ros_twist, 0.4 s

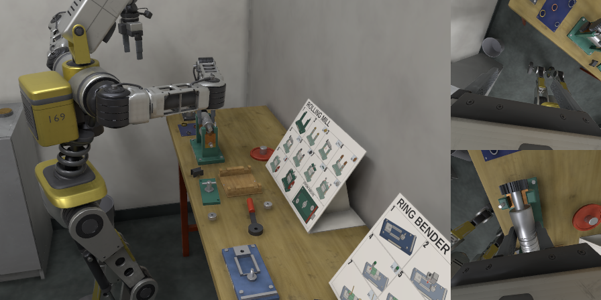R 484 44 134, -1 0 -100, 94 -34 -1, 38. L 340 342 342, 0 0 -100, 0 -100 0, 110. Base. Camera -307 -1277 815, 49 74 -46, 83 -55 1

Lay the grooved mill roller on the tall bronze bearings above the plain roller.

right_twist: {linear: {x: 0.000, y: -0.001, z: -0.043}, angular: {x: 0.00, y: 0.00, z: 0.00}}
right_gripper: {position: 0.029}
left_twist: {linear: {x: 0.000, y: 0.000, z: 0.000}, angular: {x: 0.00, y: 0.00, z: 0.00}}
left_gripper: {position: 0.110}
cmd_vel: {linear: {x: 0.000, y: 0.000}, angular: {z: 0.000}}
